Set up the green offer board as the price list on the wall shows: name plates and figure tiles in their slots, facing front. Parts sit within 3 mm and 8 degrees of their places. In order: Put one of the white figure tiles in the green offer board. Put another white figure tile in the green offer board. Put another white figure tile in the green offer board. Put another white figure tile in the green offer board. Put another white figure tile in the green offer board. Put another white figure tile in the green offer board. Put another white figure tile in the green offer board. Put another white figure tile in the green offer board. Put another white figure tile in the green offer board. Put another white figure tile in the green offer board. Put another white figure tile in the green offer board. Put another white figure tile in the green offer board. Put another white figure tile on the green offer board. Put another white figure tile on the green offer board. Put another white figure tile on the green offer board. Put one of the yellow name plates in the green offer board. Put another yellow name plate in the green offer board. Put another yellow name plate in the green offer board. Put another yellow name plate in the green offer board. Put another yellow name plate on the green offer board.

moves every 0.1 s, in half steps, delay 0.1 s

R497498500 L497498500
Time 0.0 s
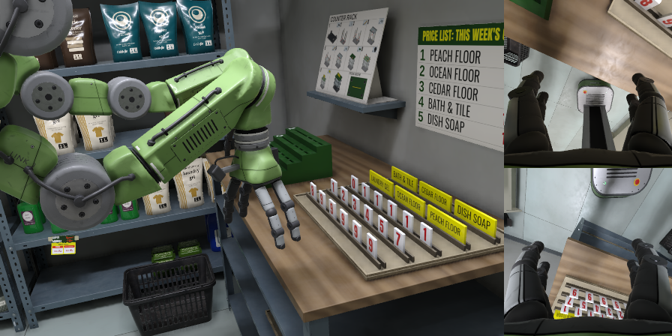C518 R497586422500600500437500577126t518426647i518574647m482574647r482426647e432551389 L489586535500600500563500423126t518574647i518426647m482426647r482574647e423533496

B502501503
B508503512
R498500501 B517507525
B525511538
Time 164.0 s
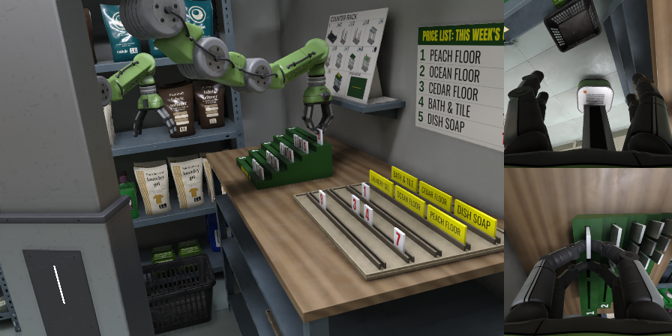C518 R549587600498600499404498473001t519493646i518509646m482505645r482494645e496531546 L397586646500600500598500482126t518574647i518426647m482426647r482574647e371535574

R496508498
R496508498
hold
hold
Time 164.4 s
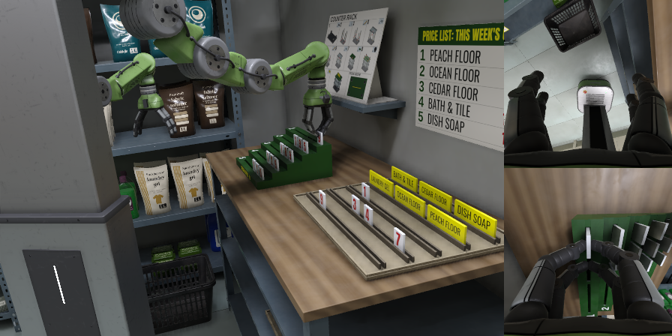C518 R549589600498600499404498473001t519493646i518509646m482505645r482494645e496532545 L397586646500600500598500482126t518574647i518426647m482426647r482574647e371535574

hold
hold
Rt500506498i500490496m500492497r500508497
R498498497t500501499i500497499m500498499r500502499
Rt500499500i500501500m500501500r500499500
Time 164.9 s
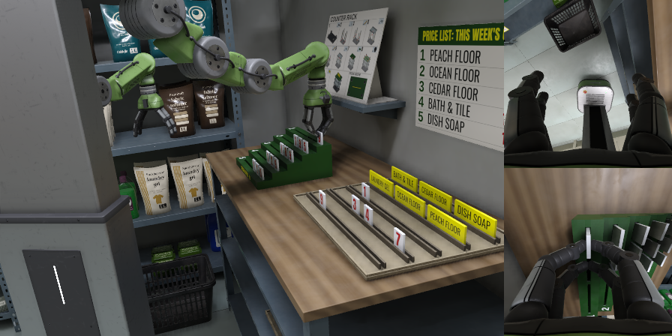C518 R549589600498600499404498473001t519492646i518509646m482506646r482494646e496532546 L397586646500600500598500482126t518574647i518426647m482426647r482574647e371535574

R496496498t500499500i500501500m500501500r500499500
Rt500498500i500502500m500502500r500498500
R496492498t500498500i500502500m500502500r500498500
R498472497t500494500i500506500m500507500r500493500
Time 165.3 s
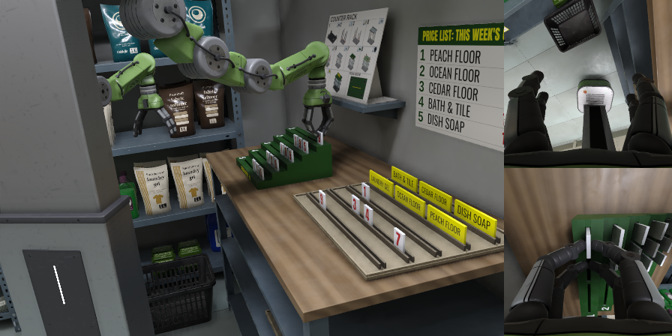C518 R549589600498600499404498473006t519490646i518512647m482508646r482492646e496532546 L397586646500600500598500482126t518574647i518426647m482426647r482574647e371535574

R496450491502500499500t500494500i500505500m500507500r500493500
R492448461m500507501r500494501
R487464428500502500500i500501500r500496501
R485492405
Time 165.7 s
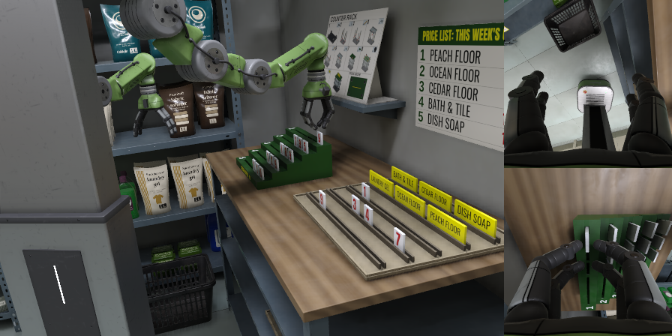C518 R548581595499600500404499473017t519484646i518516647m482515646r482485646e494535541 L397586646500600500598500482126t518574647i518426647m482426647r482574647e371535574

R484518396500502500500
R483532391
R483532391
R483534391497502500500
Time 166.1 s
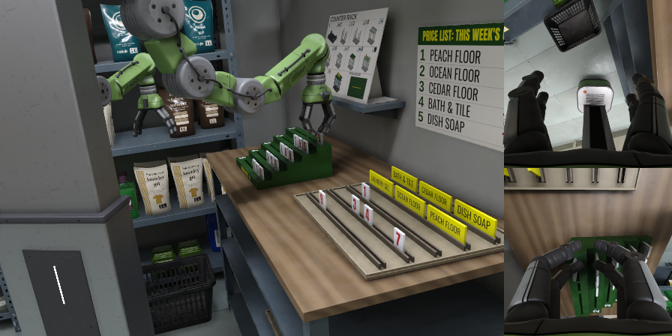C518 R545584574499600501403499475017t519484646i518517647m482516647r482484647e486546526 L397586646500600500598500482126t518574647i518426647m482426647r482574647e371535574

R484534390
R484534390
R484532390
R483532391498502501500
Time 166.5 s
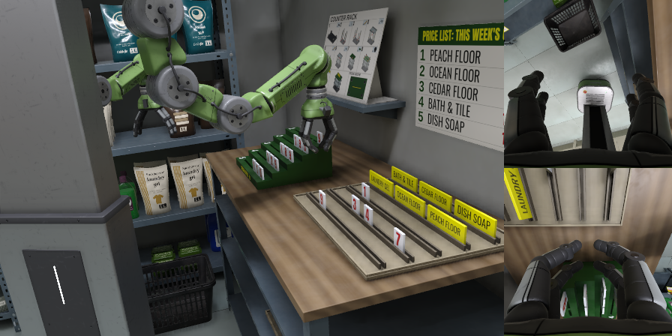C518 R542592551500600501403500475017t519484646i518517647m482516647r482484647e478554512 L397586646500600500598500482126t518574647i518426647m482426647r482574647e371535574

R482534394
R483532399499502498500
R485530407
R489532434
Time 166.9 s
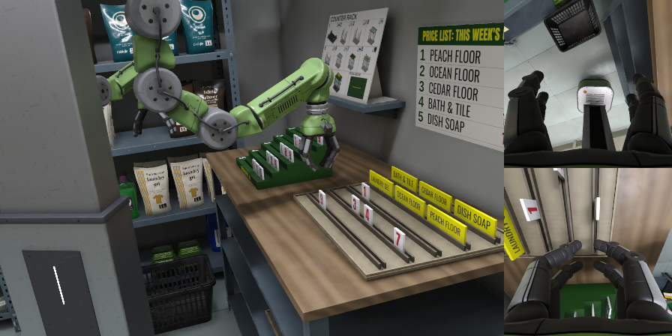C518 R539599529500600501403500477017t519484646i518517647m482516647r482484647e468559503 L397586646500600500598500482126t518574647i518426647m482426647r482574647e371535574

R495532462
R497522482
hold
hold
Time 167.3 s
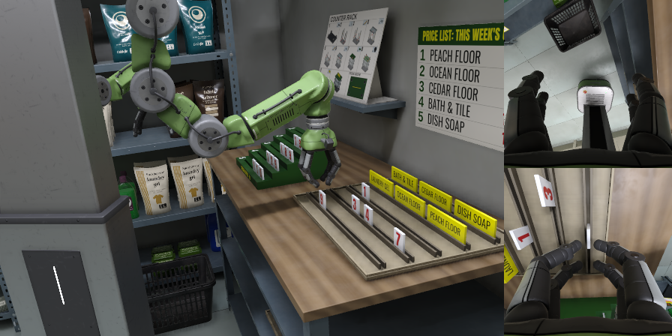C518 R538604521500600500403500477017t519484646i518517647m482516647r482484647e466561501 L397586646500600500598500482126t518574647i518426647m482426647r482574647e371535574

R496498498
hold
hold
hold
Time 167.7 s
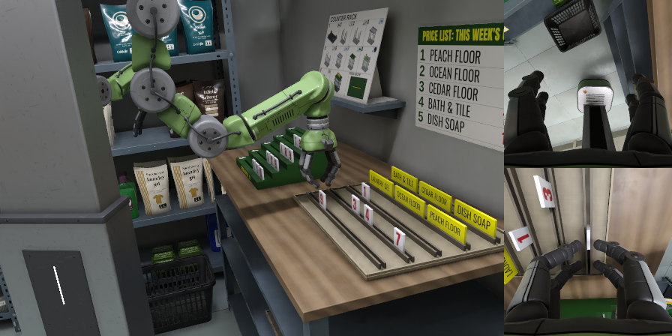C518 R538604521500600500403500477017t519484646i518517647m482516647r482484647e466561501 L397586646500600500598500482126t518574647i518426647m482426647r482574647e371535574

hold
R500500500
hold
hold
R497498500
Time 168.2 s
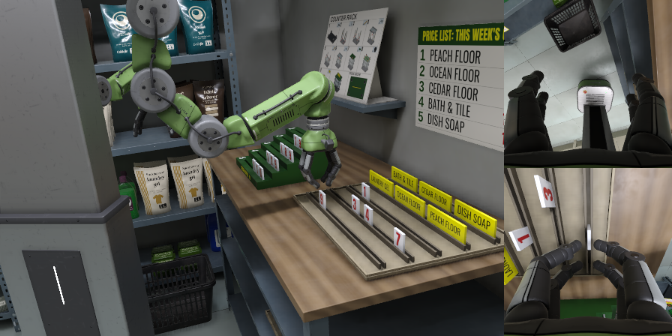C518 R538605522500600500403500477017t519484646i518517647m482516647r482484647e466561501 L397586646500600500598500482126t518574647i518426647m482426647r482574647e371535574

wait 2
R496504498500502500500e503512500 Le501510504
R494512499
R494524499
R497530500t500502500i500497500m500497500r500503500
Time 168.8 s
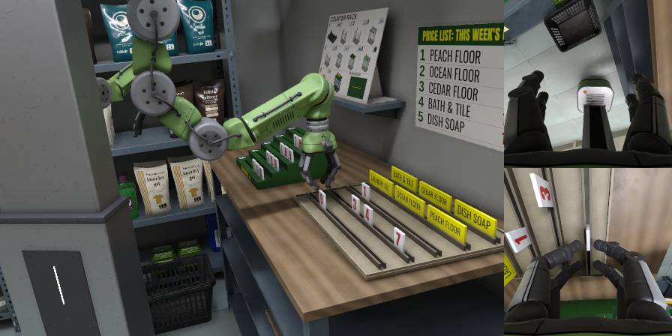C518 R538607522500600500403500478017t519484646i518517647m482516647r482484647e466564501 L397586646500600500598500482126t518574647i518426647m482426647r482574647e371536575

R497528500t500505500i500495500m500495500r500505500
R499516498i500495500m500495500r500505500
R498506497t500505500i500495500m500495500r500505500
R496502498t500505500i500495500m500495500r500505500
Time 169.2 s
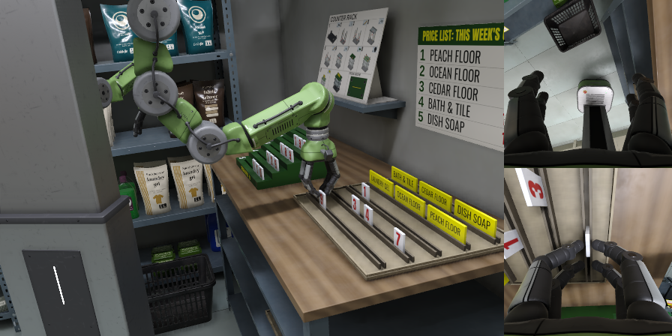C518 R538612522500600500403500478008t519488646i518512647m482512647r482488647e465565501 L397586646500600500598500482126t518574647i518426647m482426647r482574647e371536575

Rt500505500i500495500m500495500r500505500
Rt499500500i500499500m500494500r500505500
Rt500502499i500495498m500496498r500503498
Rt500506497i500489495m500492496r500508496
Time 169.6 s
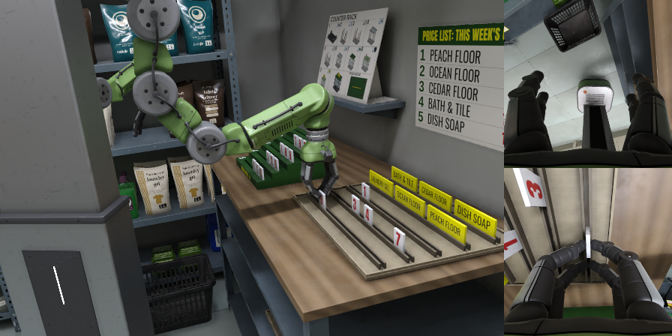C518 R538612522500600500403500478004t518490647i518510647m482507647r482493647e465565501 L397586646500600500598500482126t518574647i518426647m482426647r482574647e371536575

R499498498t500511495i500485493m500487493r500513493
R499496498i500485493m500487493r500513493
R499488498t500511495i500485493r500513493
R497480500r500513494
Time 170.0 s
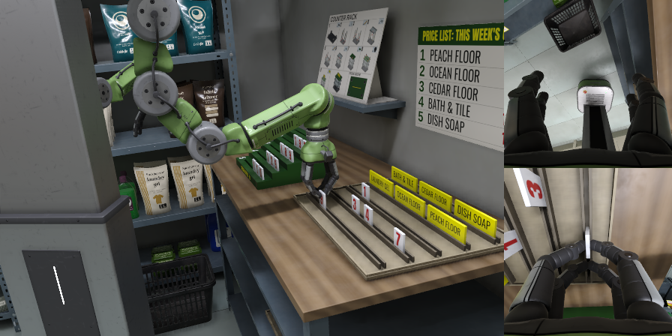C518 R538612522500600500403500478001t518492646i518509647m482505646r482494645e465565501 L397586646500600500598500482126t518574647i518426647m482426647r482574647e371536575

R497466500
R499458498
R499470498
hold
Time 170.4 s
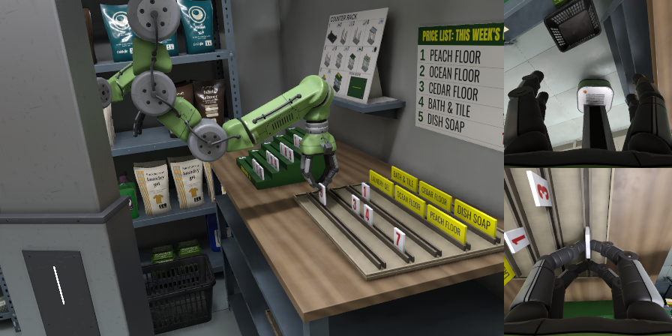C518 R538605522500600500403500478001t518492646i518509647m482505645r482494646e466563501 L397586646500600500598500482126t518574647i518426647m482426647r482574647e371536575

hold
hold
R492492520
R486484545498498501500
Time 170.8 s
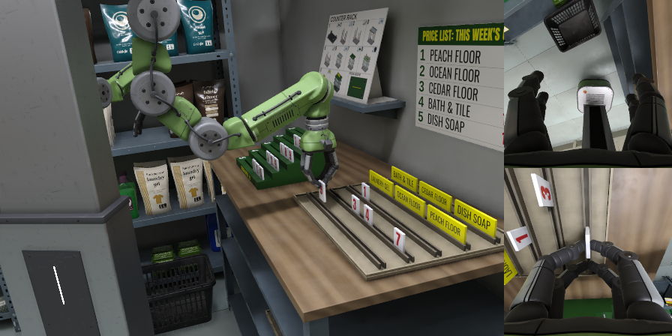C518 R537604523500600500403500478001t518492646i518509647m482505645r482494646e466562501 L397586646500600500598500482126t518574647i518426647m482426647r482574647e371536575

R481478569498496501500
R477474584500496503500
R476472589
R477474584501498502500
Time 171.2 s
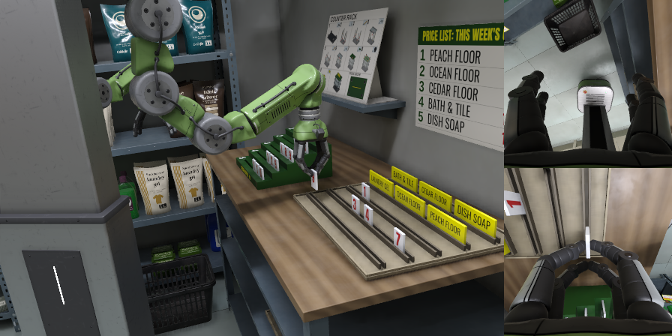C518 R533599540498600499403498475001t518492646i518509647m482505645r482494646e469560507 L397586646500600500598500482126t518574647i518426647m482426647r482574647e371536575

R480484564
R485496543
R492500520
hold
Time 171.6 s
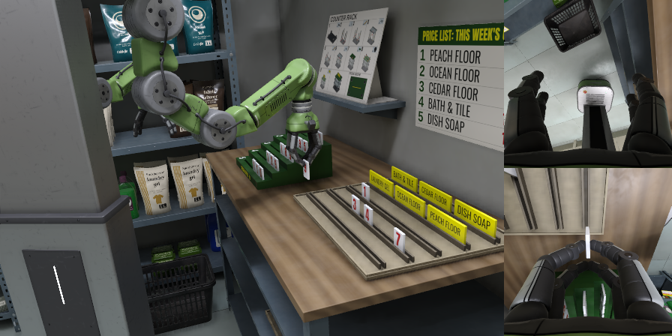C518 R530598551498600499403498475001t518492646i518509647m482505645r482494646e470559511 L397586646500600500598500482126t518574647i518426647m482426647r482574647e371536574

hold
hold
B500499500
B500493500
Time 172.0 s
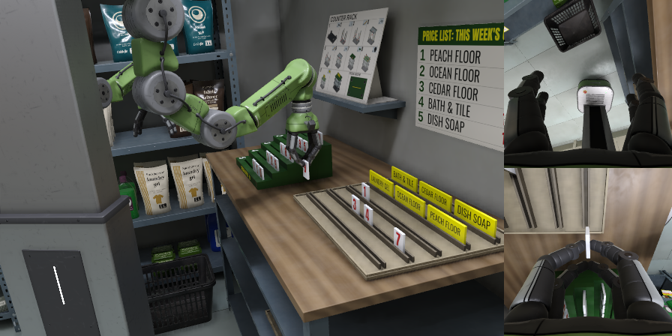C518 R530598551498600499403498475001t518492646i518509647m482505645r482494646e470559511 L397586646500600500598500482126t518574647i518426647m482426647r482574647e371536574

B499480499
B498467499
B498457499
B498451498
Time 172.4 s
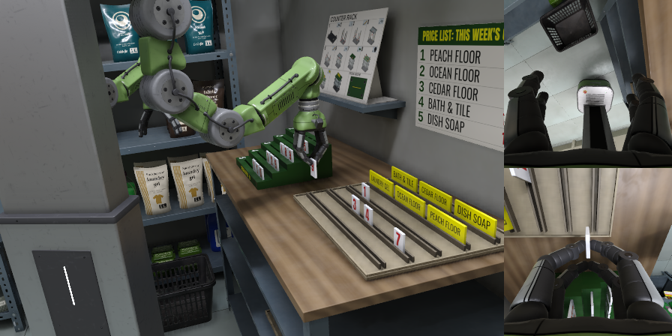C518 R541597548499600499403498475001t518492646i518509647m482505645r482494646e482559508 L408586644500600500598500482126t518574647i518426647m482426647r482574647e383536572

B498450497
B498456498
B498466499
B499479500
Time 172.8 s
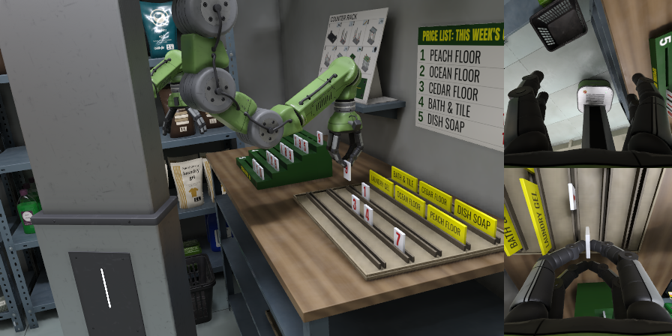C518 R563599542497600499403497476001t518492646i518509647m482505645r482494646e501559503 L431586639499600500598501481126t518574647i518426647m482426647r482574647e402536568

hold
hold
hold
hold
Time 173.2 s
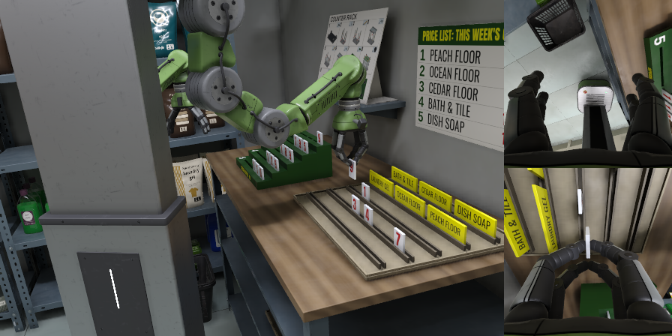C518 R562598543498600499403498475001t518492646i518509647m482505645r482494646e502559503 L429586639500600500598500481126t518574647i518426647m482426647r482574647e404537567

hold
hold
hold
hold
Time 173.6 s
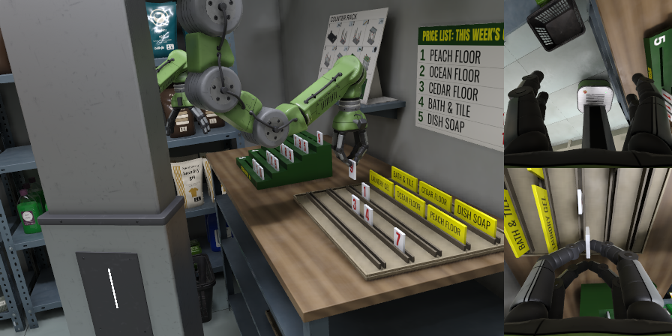C518 R564598542498600499403498476001t518492646i518509647m482505645r482494646e503559503 L431586639499600500598500481126t518574647i518426647m482426647r482574647e404536567

hold
hold
R493484517
R490470537e509474519 L500498497e501500502
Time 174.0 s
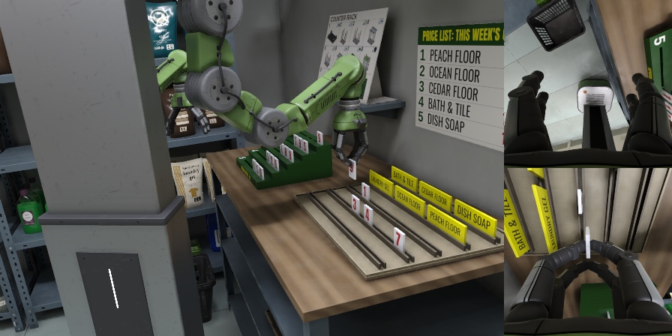C518 R563597544498600499403498476001t518492646i518509647m482505645r482494646e503558503 L430586639500600500598500481126t518574647i518426647m482426647r482574647e404536567

R485456558e505480514 Le501498502
R479448572
R476440582
R475436585
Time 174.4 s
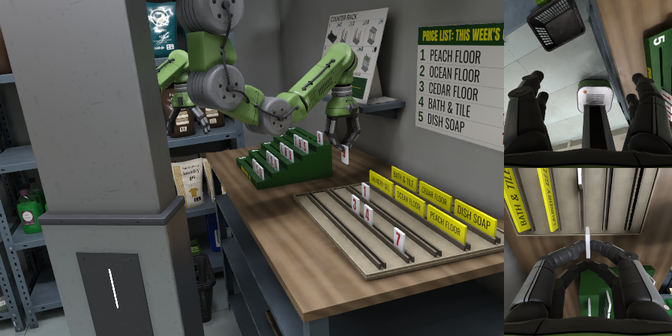C518 R559587559498600499403498476001t518492646i518509647m482505645r482494646e506550511 L431586639500600500598500481126t518574647i518426647m482426647r482574647e404536567

R474436583
R474436583
R475438585i499485493
R475440585i499485493
